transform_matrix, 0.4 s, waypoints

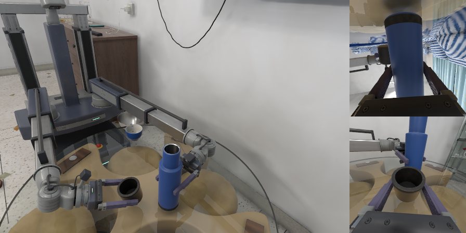R 830 -46 527, 34 91 -23, 93 -35 -3, 72. L 895 54 557, 14 -98 -10, 99 14 0, 72. Camera 1248 -248 1097, -65 57 -51, 63 77 6
right matrix: 0.112 0.935 0.337 0.830 0.206 -0.354 0.912 -0.046 0.972 -0.032 -0.232 0.527; gripper: 0.072
left matrix: -0.016 0.990 0.141 0.895 0.103 0.142 -0.984 0.054 -0.995 -0.001 -0.105 0.557; gripper: 0.072

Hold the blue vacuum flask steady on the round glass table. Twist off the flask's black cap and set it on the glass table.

right matrix: 0.130 0.935 0.329 0.830 0.347 -0.354 0.869 -0.046 0.929 0.001 -0.370 0.493; gripper: 0.063
left matrix: -0.011 0.990 0.141 0.895 0.100 0.141 -0.985 0.054 -0.995 0.003 -0.100 0.557; gripper: 0.064
